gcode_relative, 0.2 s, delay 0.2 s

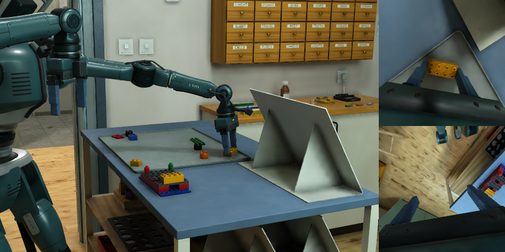R 369 -194 286, 0 0 -100, 0 100 0, 110. L 610 491 29, 14 -2 -99, -12 -99 0, 62. Base. Camera 1049 -1260 503, -32 92 -21, 95 32 0

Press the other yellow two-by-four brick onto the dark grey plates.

T2 G91 G1 X-9.2 Y-11.0 Z24.2 A-0.1 B0.1 C-2.2 S53.4
